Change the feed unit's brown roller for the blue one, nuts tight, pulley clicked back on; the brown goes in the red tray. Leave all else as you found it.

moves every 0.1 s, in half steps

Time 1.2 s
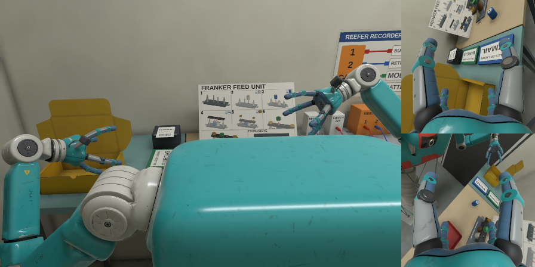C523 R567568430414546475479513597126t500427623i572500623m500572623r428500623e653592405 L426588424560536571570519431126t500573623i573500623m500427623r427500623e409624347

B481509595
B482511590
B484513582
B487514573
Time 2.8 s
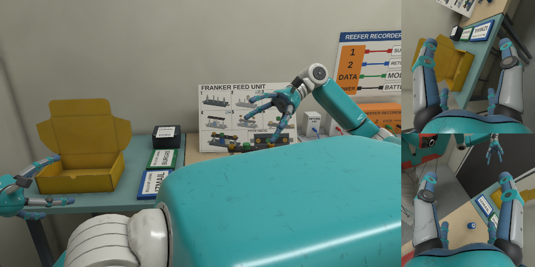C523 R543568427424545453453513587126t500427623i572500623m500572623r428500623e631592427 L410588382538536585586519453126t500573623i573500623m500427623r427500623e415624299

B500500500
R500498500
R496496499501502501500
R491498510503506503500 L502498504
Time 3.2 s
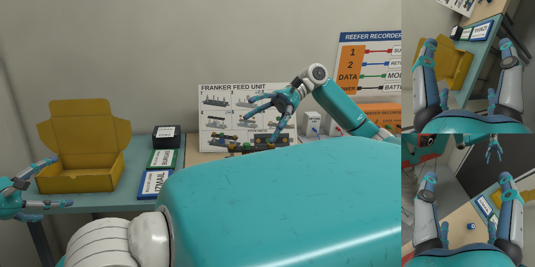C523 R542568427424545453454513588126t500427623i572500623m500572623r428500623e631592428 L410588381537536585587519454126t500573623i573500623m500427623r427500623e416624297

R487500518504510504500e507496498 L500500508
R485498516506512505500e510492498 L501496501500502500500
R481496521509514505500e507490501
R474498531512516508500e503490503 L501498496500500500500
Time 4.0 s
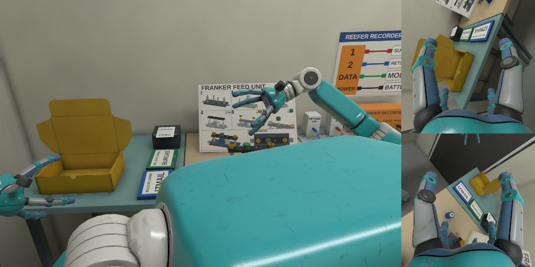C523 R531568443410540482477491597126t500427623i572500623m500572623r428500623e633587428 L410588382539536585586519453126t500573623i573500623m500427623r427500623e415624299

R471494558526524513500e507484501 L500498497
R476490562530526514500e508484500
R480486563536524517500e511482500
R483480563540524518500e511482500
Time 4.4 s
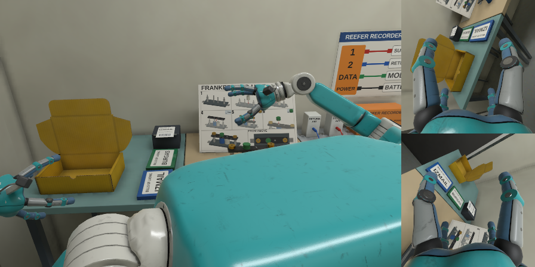C523 R526566457405530508497466594126t500427623i572500623m500572623r428500623e635584428 L410588382539536585586519453126t500573623i573500623m500427623r427500623e415623299

R487474564546524518500e511480500
R491466560552522518500e511480500
R498456552557520520500e513480498
R500446541563516520500e508478500
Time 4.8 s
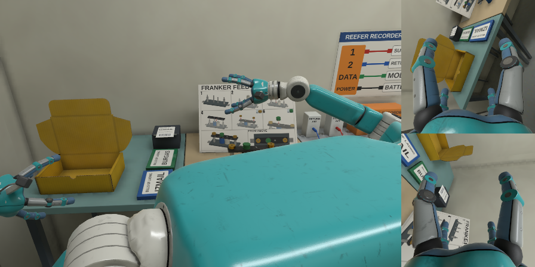C523 R524558471405508531518433572126t500427623i572500623m500572623r428500623e637579428 L410588382539536585586519453126t500573623i573500623m500427623r427500623e415624299

R502438524569512520500e510482498
R500432503570508521500e506484500
R499430483570502518500e501482501
R497434465569494514500
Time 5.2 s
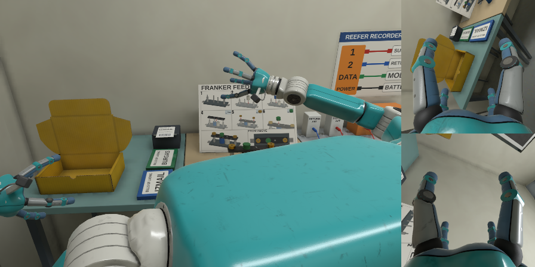C523 R524543470407478530531410529126t500427623i572500623m500572623r428500623e638574428 L410588382539536585586519453126t500573623i573500623m500427623r427500623e415624299

R495442449566490511500
R493450437565488509500e494496503
R491462427565484506500e494494503
R491476418564480502500e499492501
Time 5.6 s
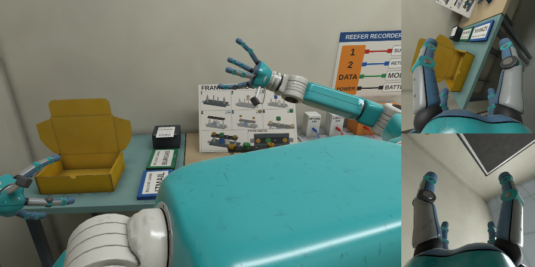C523 R522534458407464509536407492126t500427623i572500623m500572623r428500623e637572429 L410588382539536585586519453126t500573623i573500623m500427623r427500623e415623299

R491492415564478496500e497488503
R491508415563476490500e497488503
R492524420562476486500e494488503
R495540425562476483500e494488503
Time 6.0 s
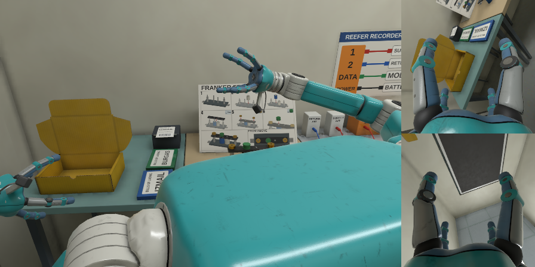C523 R521536439407472477535417456126t500427623i572500623m500572623r428500623e637570429 L410588382539536585586519453126t500573623i573500623m500427623r427500623e415623299

R497556435561478478500e494490503
R499568448558480472500e494490503
R504574460557482468500e494490503
R509582476555486467500e496486502
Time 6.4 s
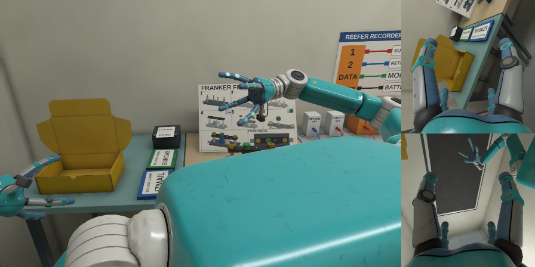C523 R521554426411511456529440426126t500427623i572500623m500572623r428500623e636568430 L410588382539536585586519453126t500573623i573500623m500427623r427500623e415624299

R514582491554488465500e496486502
R519582506552492461500e499488501
R522580520551496460500e494492503 L501498499500498500500
R525572532549500461500e496488502
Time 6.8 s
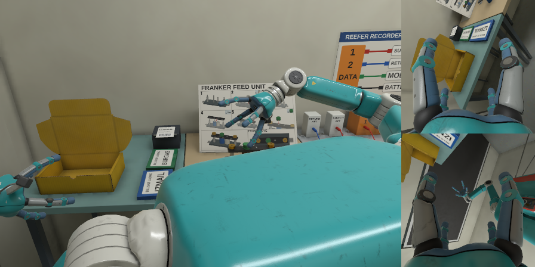C523 R525571428420546461522462410126t500427623i572500623m500572623r428500623e635566430 L410588382538536585586519453126t500573623i573500623m500427623r427500623e415624299

R530562541545504463500e496490502
R533554550544508464500e493490502
R533544555541510464500e496488502 L499498499
R536534558540512466500e496490502
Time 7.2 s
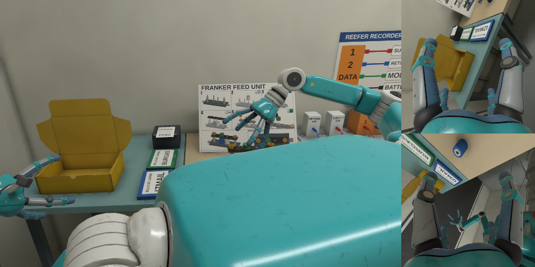C523 R533586441438578488509493401126t500427623i572500623m500572623r428500623e634563431 L410588382538536585586519453126t500573623i573500623m500427623r427500623e415623299

R538526559538514467500e496492502
R536516558537514472500e496494502
R538510556533516476500e497494500
R536502552529516478500e500494500
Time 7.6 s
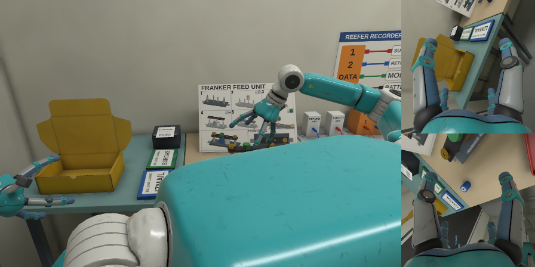C523 R541589454455588516499518402126t500427623i572500623m500572623r428500623e633562431 L410588382538536585586519453126t500573623i573500623m500427623r427500623e415623299

R535496548527516479500e500494500
R531494543525516482500e500494500
R528488537523514486500e499490499
R525488532521512486500e497494500 L501498499
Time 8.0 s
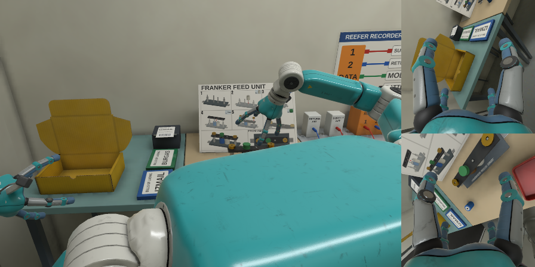C523 R548588464469588537492536407126t500427623i572500623m500572623r428500623e633560431 L410588382538536585586519453126t500573623i573500623m500427623r427500623e415624299

R522488526518512489500e494500500
R518490522514510491500
R515490516511508494500
R510492509507506495500
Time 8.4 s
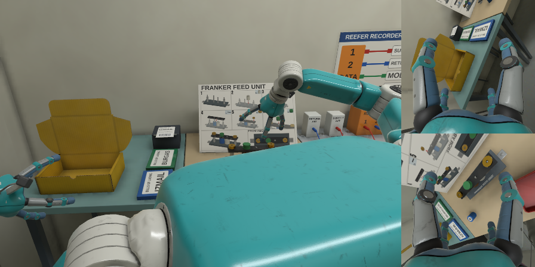C523 R552587469477585547488546412126t500427623i572500623m500572623r428500623e633560431 L410588382538536585586519453126t500573623i573500623m500427623r427500623e415624299

R506494505
hold
R500496500501500501500
hold
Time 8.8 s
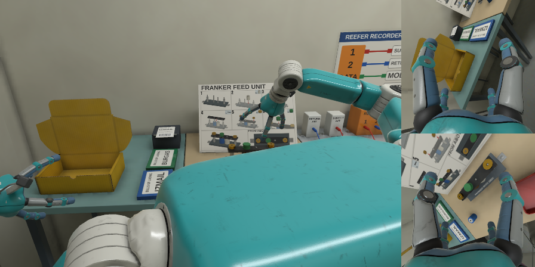C523 R553586470478585548488546412126t500427623i572500623m500572623r428500623e633559431 L410588382538536585586519453126t500573623i573500623m500427623r427500623e415624299

hold
R501498499
hold
hold
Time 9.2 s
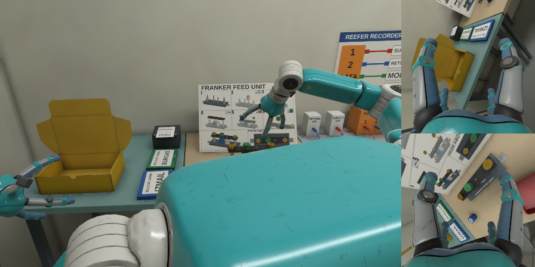C523 R553586470478585548488546412126t500427623i572500623m500572623r428500623e633559431 L410588382538536585586519453126t500573623i573500623m500427623r427500623e415624299

R501496496
hold
R501496499
hold
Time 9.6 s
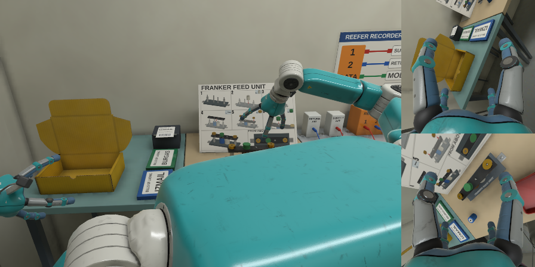C523 R553586470478585548488546412126t500427623i572500623m500572623r428500623e633559431 L410588382538536585586519453126t500573623i573500623m500427623r427500623e415624299

hold
R492502514494506500500t500507500i494500500m500494500r506500500
R486506530486514501500t500512500i488500500m500488500r512500500
R482510538475524501500t500511500i489500500m500489500r511500500
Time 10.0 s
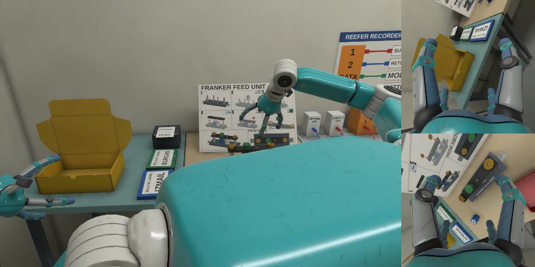C523 R551588474481588543481540410114t500436624i564500624m500564624r436500624e630560432 L410588382538536585586519453126t500573623i573500623m500427623r427500623e415624299

R482512538465536503500t500509499i490500499m500490499r510500499
R482514538456550500500t500506500i490500500m500490500r511500500
R483518536452558496500t500505500i489500500m500489500r511500500
R484522532454554493500t500505500i488500500m500488500r512500500
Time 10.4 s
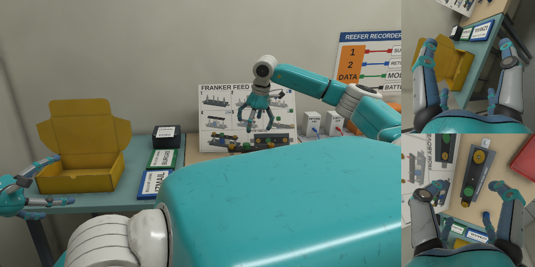C523 R547592482493598516448510415095t500444623i552500623m500552623r448500623e613559437 L410588382538536585586519453126t500573623i573500623m500427623r427500623e415624299

R488526527464546492500t500506500i489500500m500489500r511500500
R492528520477534492500t500507500i489500500m500489500r511500500
R496528513487520493500t500508500i488500500m500488500r512500500
R500518506494510497500t500509500i488500500m500488500r512500500
